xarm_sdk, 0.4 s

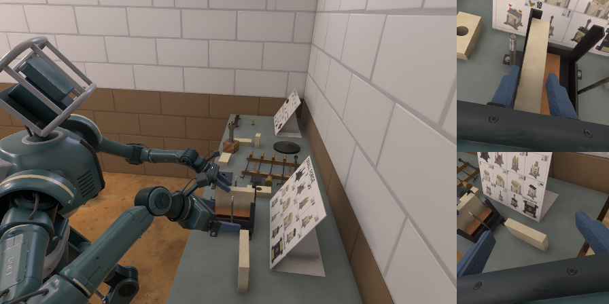R 489 -274 348, 79 30 -54, 36 -93 0, 110. L 620 157 146, 74 -28 -61, -36 -93 0, 38. Base. Camera 347 -861 826, 23 87 -44, 97 -24 2
right.set_servo_cartesian([488.7, -274.3, 347.9, 179.7, -57.3, 21.2])
right.set_gripper_position(849)
left.set_servo_cartesian([619.8, 157.1, 146.3, -179.8, -52.1, -21.2])
left.set_gripper_position(293)
base.move(0.0, 0.0, 0.0)

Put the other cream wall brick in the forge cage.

right.set_servo_cartesian([488.9, -274.4, 347.8, 179.6, -57.3, 21.2])
left.set_servo_cartesian([594.2, 167.3, 190.8, -179.7, -52.1, -21.3])
base.move(0.0, 0.1, 0.0)
